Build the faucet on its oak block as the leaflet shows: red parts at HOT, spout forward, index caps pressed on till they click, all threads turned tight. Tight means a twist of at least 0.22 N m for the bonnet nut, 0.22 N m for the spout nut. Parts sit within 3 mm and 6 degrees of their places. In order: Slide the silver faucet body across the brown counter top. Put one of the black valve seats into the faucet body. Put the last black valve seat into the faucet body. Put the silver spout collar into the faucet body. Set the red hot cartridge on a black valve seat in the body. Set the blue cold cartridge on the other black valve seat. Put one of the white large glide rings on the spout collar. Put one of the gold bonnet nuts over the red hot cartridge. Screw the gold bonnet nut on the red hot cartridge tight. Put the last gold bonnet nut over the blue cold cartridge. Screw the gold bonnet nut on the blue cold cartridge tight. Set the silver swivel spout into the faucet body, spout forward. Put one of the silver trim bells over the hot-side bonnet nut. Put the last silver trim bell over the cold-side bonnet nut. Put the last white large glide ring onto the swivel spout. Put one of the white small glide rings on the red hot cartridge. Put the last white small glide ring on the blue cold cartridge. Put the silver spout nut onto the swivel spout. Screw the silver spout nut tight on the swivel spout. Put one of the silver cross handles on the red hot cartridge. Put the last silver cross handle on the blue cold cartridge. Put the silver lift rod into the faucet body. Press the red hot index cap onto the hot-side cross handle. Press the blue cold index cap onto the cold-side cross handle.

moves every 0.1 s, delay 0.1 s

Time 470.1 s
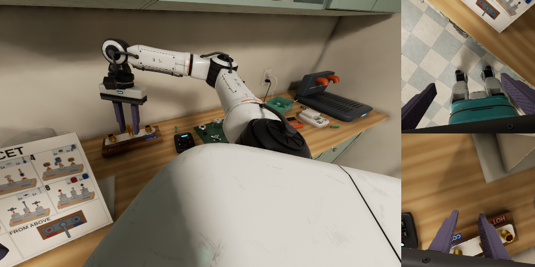C539 R431588353483598489402485510040e517536360 L443551240500600500532500595128e423500169 E429539

R475504537491534501500
R475503537490534501500
R475503537490533500500
R476505535491531500500
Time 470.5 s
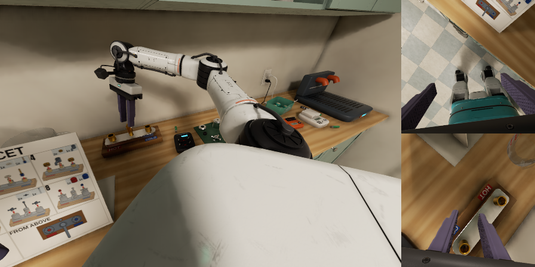C539 R419590372476596484424492565040e506536358 L443551240500600500532500595128e423500169 E429539

R478506530491528500500
R484509522494521500500
R490512513497512500500
R495508505499505501500
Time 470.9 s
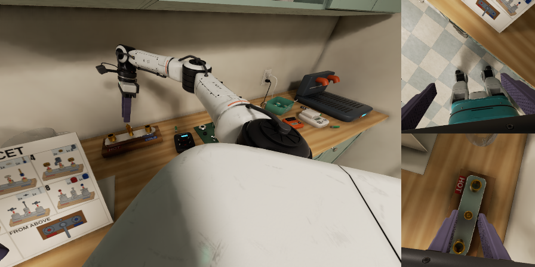C539 R413594382471594482449500586040e496538355 L443551240500600500532500595128e423500169 E429539

R497502501
hold
hold
R500508497e501499502
